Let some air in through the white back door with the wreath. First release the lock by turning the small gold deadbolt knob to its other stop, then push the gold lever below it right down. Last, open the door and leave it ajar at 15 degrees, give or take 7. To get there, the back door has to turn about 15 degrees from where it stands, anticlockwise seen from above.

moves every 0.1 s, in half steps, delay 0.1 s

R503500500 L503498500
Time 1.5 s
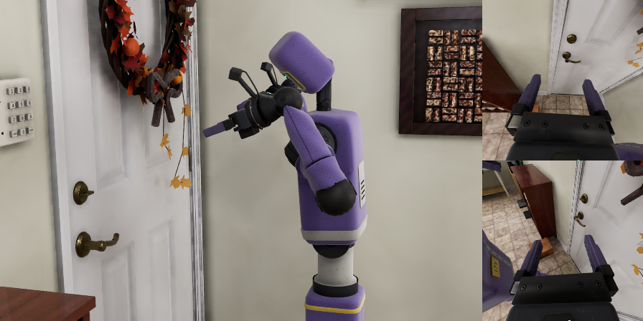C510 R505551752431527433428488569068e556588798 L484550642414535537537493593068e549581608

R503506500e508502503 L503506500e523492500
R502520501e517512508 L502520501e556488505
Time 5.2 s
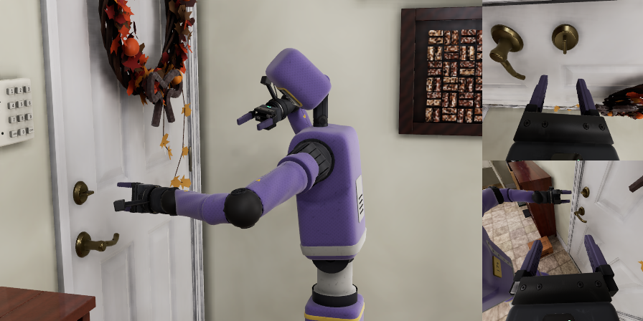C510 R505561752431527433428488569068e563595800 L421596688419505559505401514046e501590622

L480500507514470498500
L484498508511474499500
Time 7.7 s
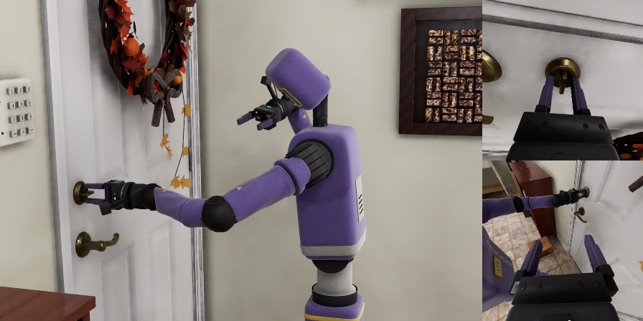C510 R505561752431527433428488569068e563595800 L399596696405500531500400501021e488598645

L504498498499500502500
hold
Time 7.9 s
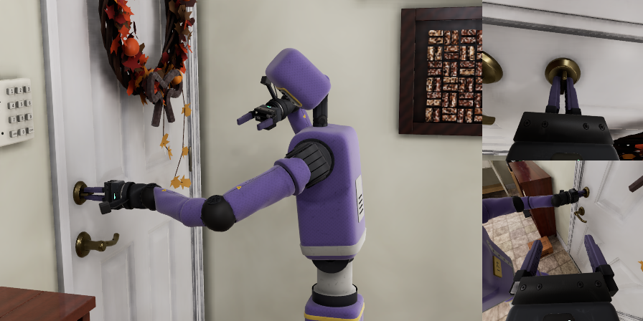C510 R505561752431527433428488569068e563595800 L399596696405500530501400502008e488598645

hold
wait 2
L503498500473500509500
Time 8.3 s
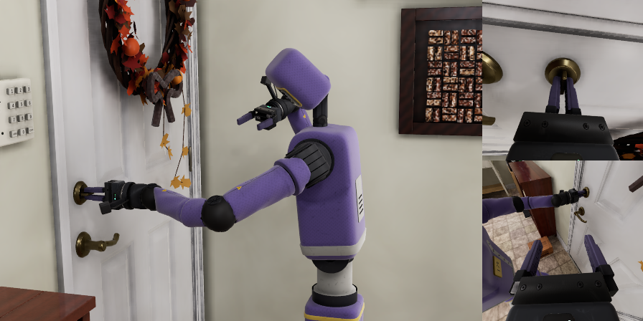C510 R505561752431527433428488569068e563595800 L399596696405500530501400502008e488598645

L503498500440500519500
L503498500419500526500
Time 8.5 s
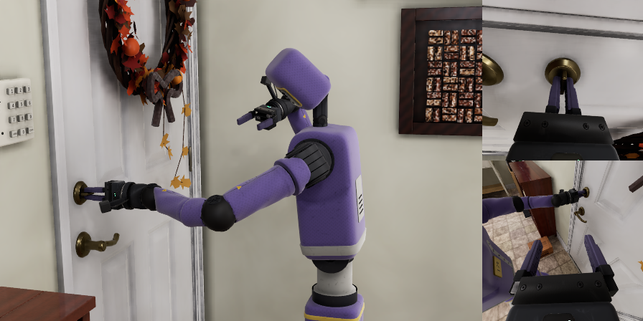C510 R505561752431527433428488569068e563595800 L399596696405500530504401511008e487598645

L503498500407500530500
L503498500403500531500
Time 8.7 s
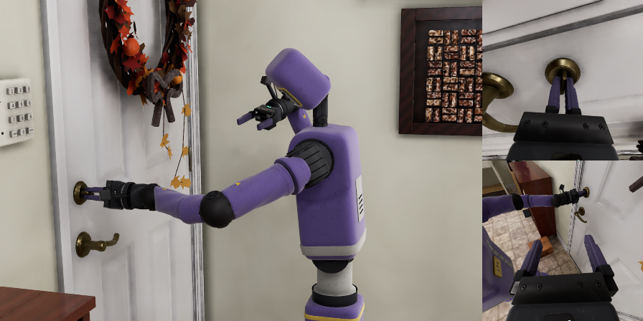C510 R505561752431527433428488569068e563595800 L399596696405500530516414549008e486593644

L503498500403500531500
L503498500404500530500
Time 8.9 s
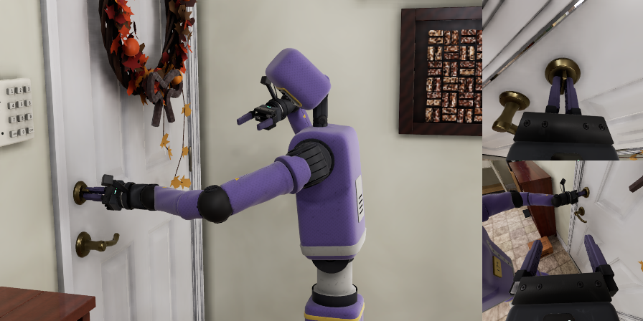C510 R505561752431527433428488569068e563595800 L399596696405500530522433570008e486591643

L503498500411500528500
L503498500431500521500
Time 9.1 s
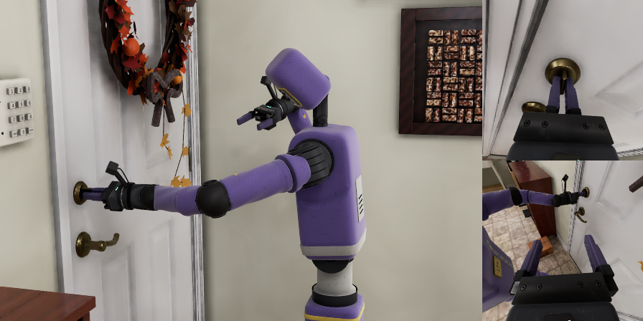C510 R505561752431527433428488569068e563595800 L399596696405500530528466590008e485588643

L503498500455500513500
L503498500477500507500
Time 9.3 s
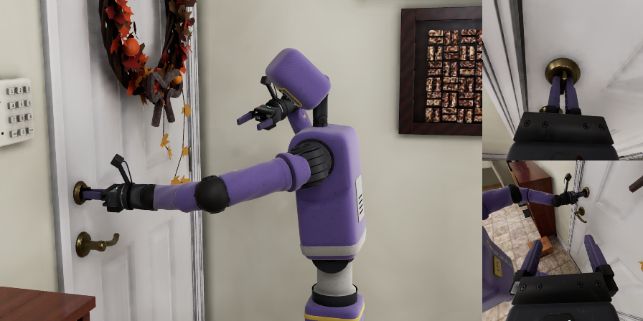C510 R505561752431527433428488569068e563595800 L399596696405500530530494595008e485586643

hold
hold
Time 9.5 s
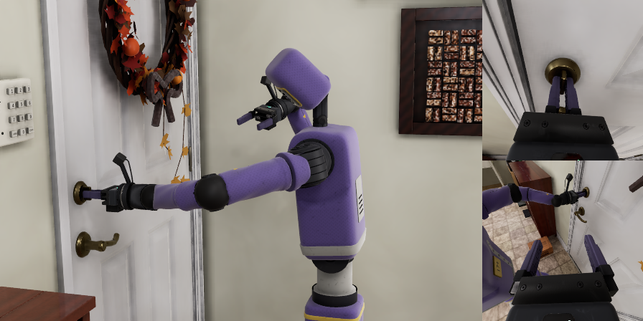C510 R505561752431527433428488569068e563595800 L399596696405500530530503595008e484585643

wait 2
L504496501
hold
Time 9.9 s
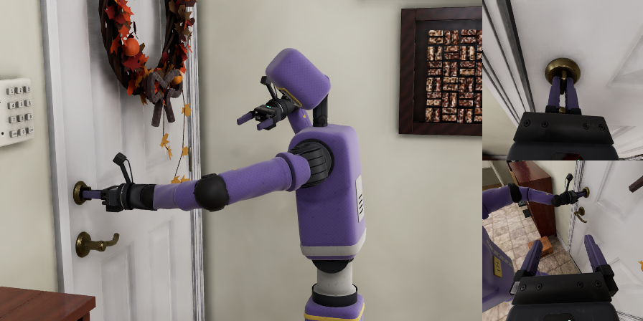C510 R505561752431527433428488569068e563595800 L399596696405500530530503595008e484585643

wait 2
L504496501496500502518
hold
